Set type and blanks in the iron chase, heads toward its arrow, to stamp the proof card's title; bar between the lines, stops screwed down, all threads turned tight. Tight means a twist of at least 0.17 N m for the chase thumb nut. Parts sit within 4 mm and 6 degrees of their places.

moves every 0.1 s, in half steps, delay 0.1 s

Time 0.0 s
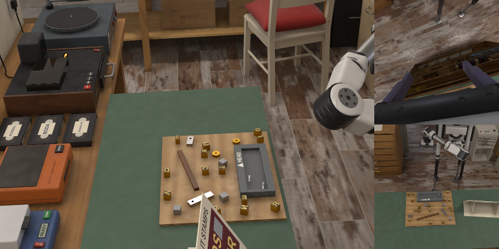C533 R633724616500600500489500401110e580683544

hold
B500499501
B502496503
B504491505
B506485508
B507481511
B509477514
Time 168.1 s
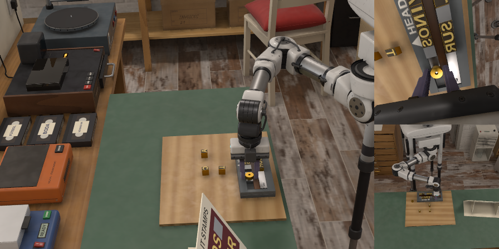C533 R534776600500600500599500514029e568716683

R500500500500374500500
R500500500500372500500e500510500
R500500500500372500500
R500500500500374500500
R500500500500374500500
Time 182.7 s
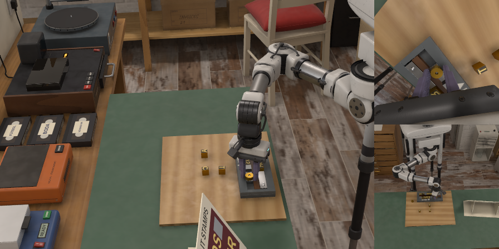C533 R534776600500600500402500521029e567721683

R500502500500372500500
R500500500500372500500
R500500500500372498500e498510498
R500500500500374498500
R500500500500374498500
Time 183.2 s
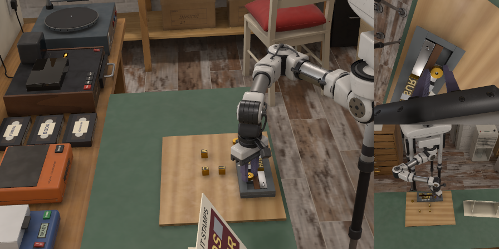C533 R534777600500600500439500421029e567723683

R500500500500374500500
R500500500500372500500
R500500500500372500500
R500500500500374500500e502508502
R500500500500374498500
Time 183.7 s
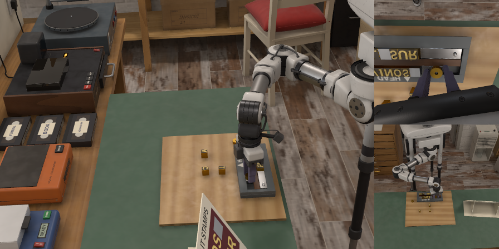C533 R534776600500600500555500416029e568723683

R500500500500382498484
R500500500500422500500
hold
R500500500500494500500
hold
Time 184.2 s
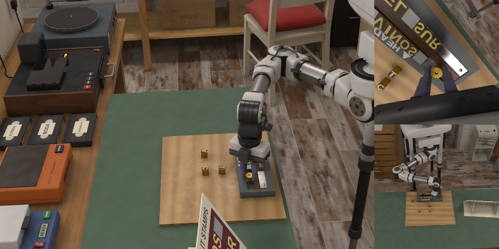C533 R534776600500600500586500449023e568723683

hold
R500500500500510500500
R500500500500550500500e500508500
R500500500500596500500
R500500500500622500500
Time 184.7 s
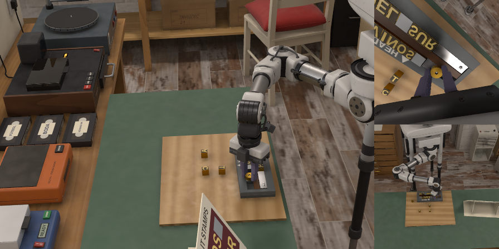C533 R534776600500600500565500424023e568724683

R500500500500626500500
R500500500500626500500
R500500500500626500500
R502500500500628500500e502500502
R502500500502628500500
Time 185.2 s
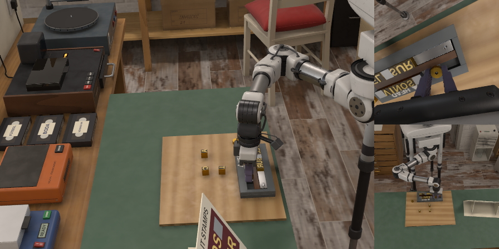C533 R534777600500600499460499408023e568722683

R500500498502628500500
R500500500500626500500e502498500
R500500500500626502500
R500500500500628502500
R500500500500628500500
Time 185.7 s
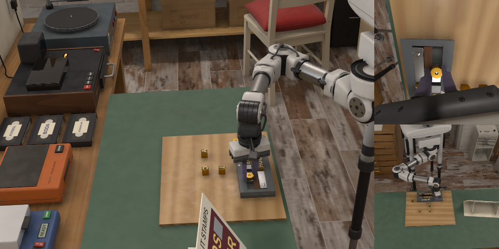C533 R534777600500600500400500497023e568721683

R500500500500628500500e500500500
R500500500500626500500
R500500500500626500500
R500500500500628500500
R500500500500628500500e502496502
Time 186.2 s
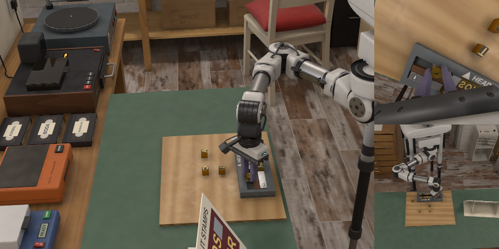C533 R534777600500600499454501589023e568720683

R500500500502626500500
R500500500502626500500
R500498500502628500500e496496496
R500498500502628500500
R500498500500628500500
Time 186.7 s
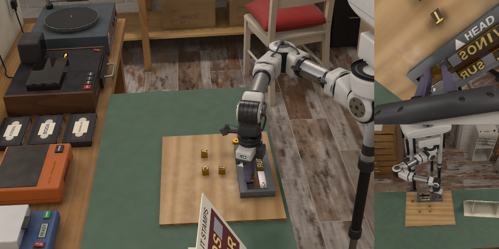C533 R534777600500600500560500580023e568719683

R500498500500626500500
R500498500502626500500
R500498500502618500500e498492498
R500498500500578500500
R500498500500532500500
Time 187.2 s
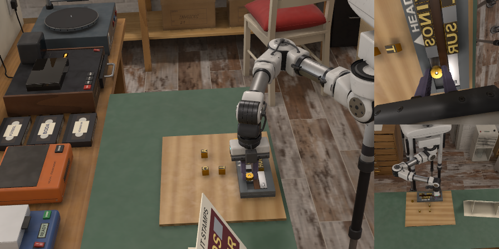C533 R534777600500600500600500494023e568717683

hold
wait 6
R500496500500500502510
R500496500500500502507
hold
R500496500500500500500
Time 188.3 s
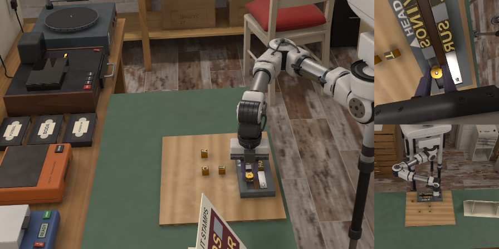C533 R534777600500600500600500491023e568717683

hold
R500500500
R500502500500474500500
R500502500500426500500
R500500500500388500500
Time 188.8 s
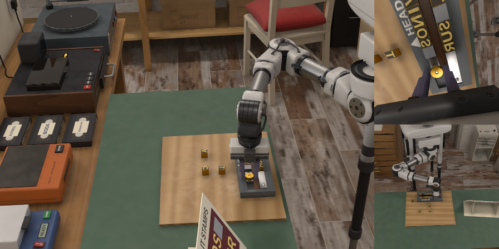C533 R534776600500600500600500504030e568717683

R500500500500374500500e498514498
R500500500500374500500
R500500500500374500500
R500500500500374500500
R500500500500372500500e500506500
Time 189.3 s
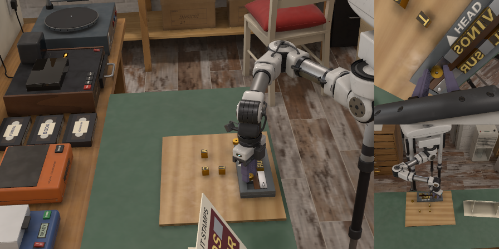C533 R534776600500600500542500591030e568719683

R500500500500372500500
R500500500500372500500
R500500500500374500500e498512500
R500500500500374500500
R500500500500374500500
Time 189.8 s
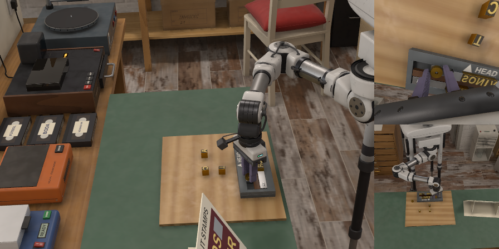C533 R534776600500600500436500577030e568721683

R500500500500372500500
R500500500500372500500e498504500
R500500500500374498500
R500500500500374498500
R500500500500374500500e500506500
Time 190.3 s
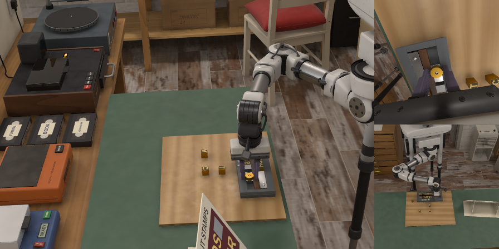C533 R534776600500600500403500476030e568721683

R500500500500372500500
R500500500500372500500
R500498500500372500500
R502500500500374500500
R500500500500374498500e498508498
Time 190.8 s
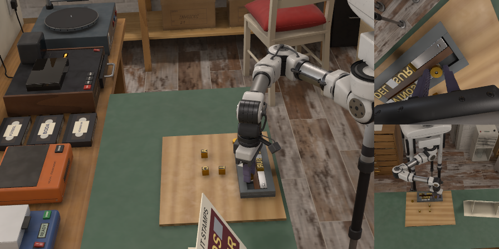C533 R534776600499600500491500400030e568722683

R500500500500374498500
R500500500500372500500
R500502500500372500500e498506498
R500500500500400500483
R500500500500448500500
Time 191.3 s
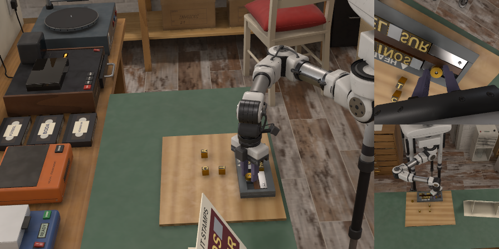C533 R534776600500600500579500438030e567724683

hold
hold
hold
hold
R500500500500526500500
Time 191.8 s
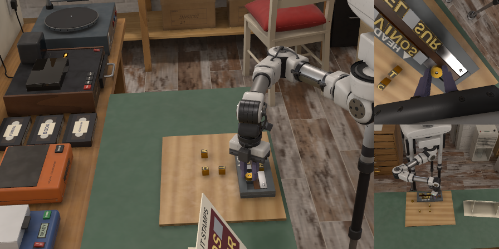C533 R534776600500600500586500449024e568724683

R500500500500572500500
R500500500500608500500
R500500500500622500500
R500500500500624500500
R500500500500624500500
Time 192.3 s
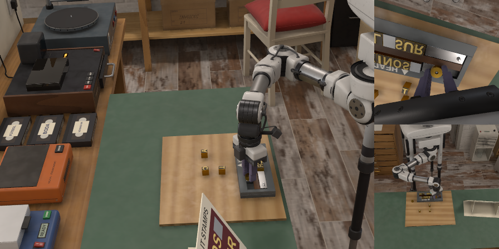C533 R534776600500600500528500404024e568722683

R500500500500624500500
R500500500500624500500
R500500500500624500500
R500500500500624500500e498514500
R500500500500624500500
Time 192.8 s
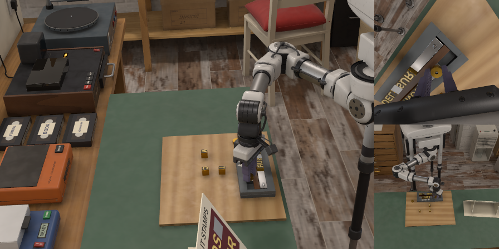C533 R534776600500600500427500431024e568721683

R500500500502624500500
R500500500502624500500e498498500
R500500500500626500500
R500500500500620502500
R500500500500606500500
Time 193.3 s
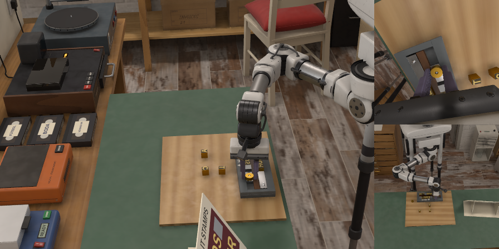C533 R534776600500600500405500533024e568721683

R500500500500590500500e500500500
R500500500500580500500
R500500500500574500500
R500500500500570500500
R500500500500564500500
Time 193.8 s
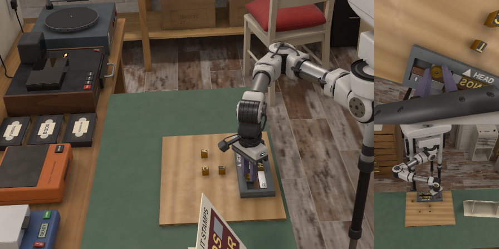C533 R534776600500600499453500588025e568720683

R500500500500558500500
R500500500500552500500
R500500500500546500500
R500500500500534500500
R500500500500518500500
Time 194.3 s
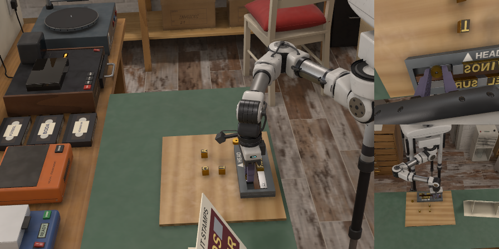C533 R534776600500600499497501600024e568719683

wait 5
R500502500
hold
hold
R500502500500530500500e500506500
R500502500500562500500
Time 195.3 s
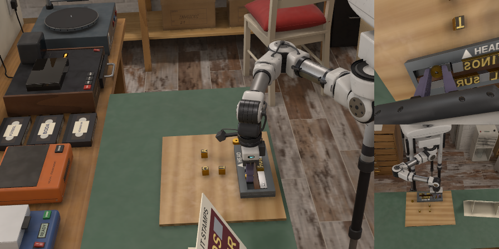C533 R534776600500600499508501600024e568719683

R500502500502578500500
R500500500502572500500
R500500500500546500500
hold
hold
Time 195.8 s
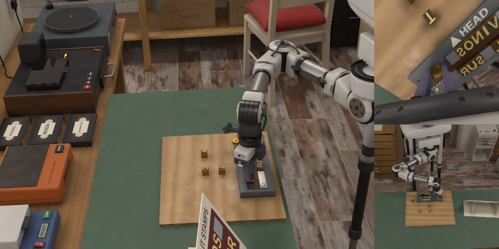C533 R534777600500600500552500585023e568719683

hold
R500500500500502500510
R500500500500502500508
hold
hold
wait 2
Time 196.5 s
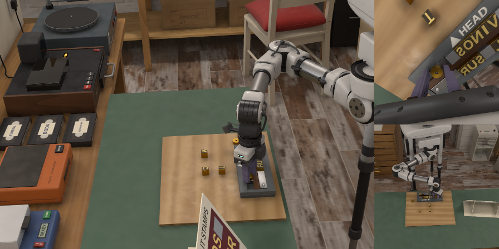C533 R534777600500600500553500585031e568719683

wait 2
R500482500
R500468502500498500500
R498466512500482500500
R496478528500462500506e522502516
R493486552500430500500e540510526
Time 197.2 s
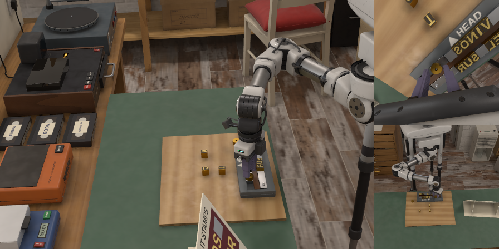C533 R534771602500600500546500589031e570717684

R493494570500404500500e558518539
R491496582500388500500e564518537
R491498584500384498500e562522535
R491502584500382498500
R491502584500382500500
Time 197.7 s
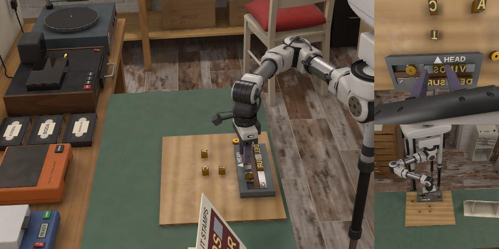C533 R532770620500600500461501592037e585722693

R491502586500380500500
R491500584500380500500
R491504584500382500500e550516515
R491508582500384500500
R491512578500390500500
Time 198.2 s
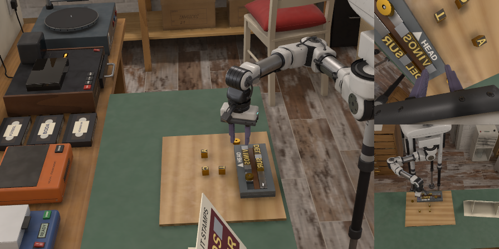C533 R530770642500600500401500513037e600725698

R493516570500402500500
R495516550500428500500
R496514530500456500500
R498510512500480500500
R500508504
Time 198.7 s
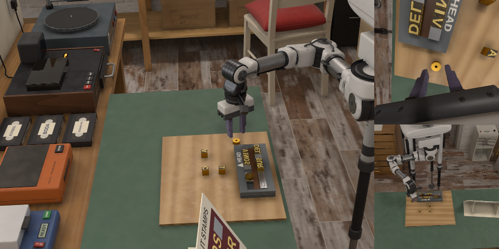C533 R529774655500600500413500450037e606727699

hold
R500502500
hold
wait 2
R502514500
R502528498500500502500
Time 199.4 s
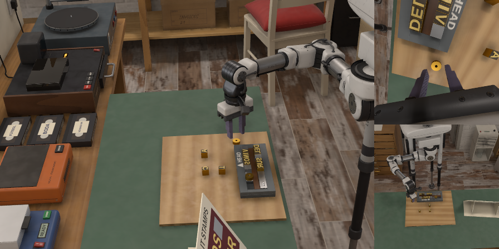C533 R529775655500600500414500449037e606728699

R502534500
R500530500
R500522500
R500514500
R500506500
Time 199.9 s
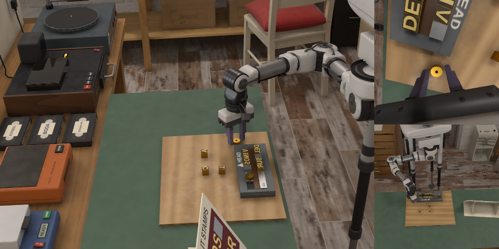C533 R529782655499600500414499449037e607731699

hold
hold
R500500500500500500463
hold
hold
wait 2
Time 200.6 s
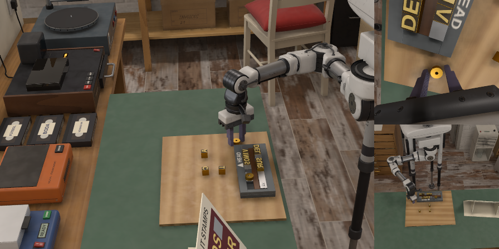C533 R529783655499600500414499449023e607731699

hold
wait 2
R500488500
R500474500e498494500
R500458500
R500450496500496500500
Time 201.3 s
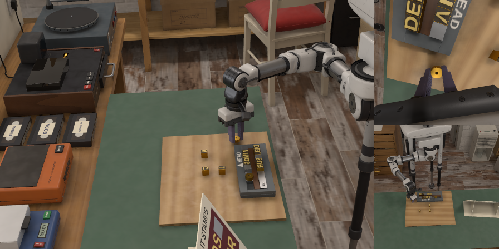C533 R529778655499600499414499449023e607730699

R504454482500482500500
R508464462500464500500
R515476432500434500500e472456496
R521484404500406500500e460456492
R527492388500390498500e442480485
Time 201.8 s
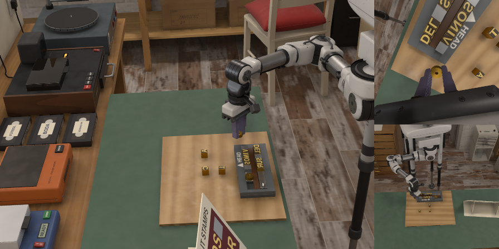C533 R532769642499600500444500417023e601721699

R529498382500386498500e430502481
R527502384500386498500
R527500384498388500500
R527502384498388500500
R527504386500388500500
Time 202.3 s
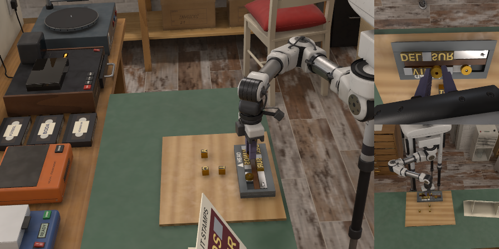C533 R539769613500600500540500408023e581721691

R525508392500394500500
R523510404500406498500
R517510432498434498500
R510508460498460500500
R504506482498482500500
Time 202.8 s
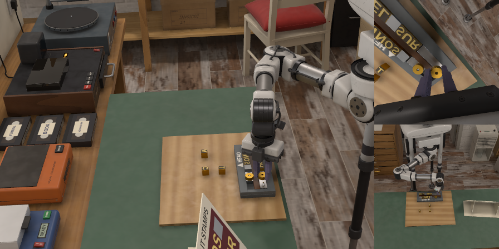C533 R543772591500600500591500458023e563722679

R502506494
hold
R500504502
hold
hold
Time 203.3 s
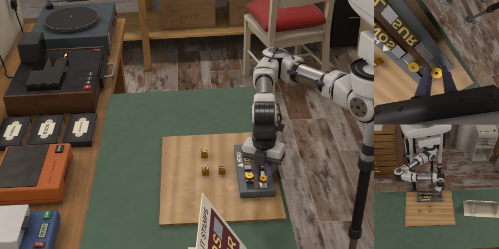C533 R544773591500600500591499459023e562722678

hold
R500504500
R500508498e498510498
R500510498e498512498
R500510500
R500510500
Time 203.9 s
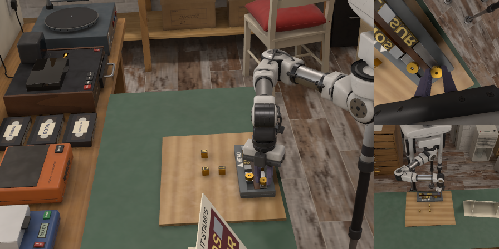C533 R543775591500600500591499459023e562724678

R500508500
R500506500
R500502500
hold
hold
R500502500500548500500
